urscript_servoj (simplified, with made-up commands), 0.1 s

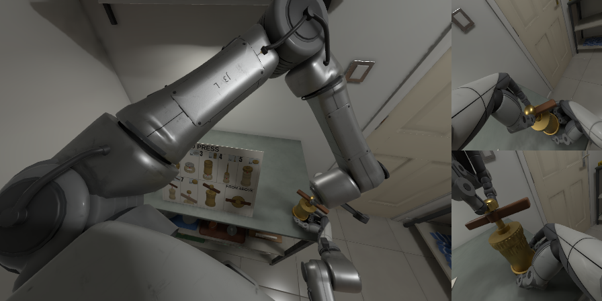R joints -13 15 -29 114 -1 -31 79, 504 -107 16, 36 77 -52, 91 -42 -1, 37, tips 13 14 134, 17 87 135, 7 48 68, -11 46 60. L joints 115 12 -114 102 -117 55 -59, 506 -105 158, 0 1 -100, -99 13 0, 10, tips 15 -32 134, 18 -67 136, 7 -48 67, -11 -47 60. Torso joints 844. Base. Head 32 47. Camera 121 41 683, 58 36 -73, 53 -85 0
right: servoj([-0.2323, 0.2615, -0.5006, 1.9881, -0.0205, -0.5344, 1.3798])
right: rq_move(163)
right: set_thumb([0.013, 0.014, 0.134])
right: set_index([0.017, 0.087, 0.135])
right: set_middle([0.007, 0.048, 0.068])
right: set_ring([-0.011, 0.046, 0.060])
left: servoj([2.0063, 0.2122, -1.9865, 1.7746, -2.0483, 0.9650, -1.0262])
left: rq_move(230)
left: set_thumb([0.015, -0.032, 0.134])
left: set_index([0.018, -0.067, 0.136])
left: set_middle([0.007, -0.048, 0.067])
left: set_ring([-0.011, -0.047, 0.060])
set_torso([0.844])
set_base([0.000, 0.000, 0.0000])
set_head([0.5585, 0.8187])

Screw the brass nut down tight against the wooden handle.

right: servoj([-0.2360, 0.2596, -0.4988, 1.9800, -0.0276, -0.5200, 1.3729])
right: rq_move(201)
right: set_thumb([0.014, 0.041, 0.129])
right: set_index([0.020, 0.059, 0.129])
left: servoj([2.0156, 0.3031, -2.0450, 1.8364, -2.2642, 0.6388, -1.2909])
left: rq_move(255)
left: set_thumb([0.018, -0.047, 0.130])
left: set_index([0.020, -0.051, 0.130])
left: set_middle([0.007, -0.048, 0.068])
left: set_ring([-0.011, -0.046, 0.061])
set_base([0.000, 0.000, -0.0005])
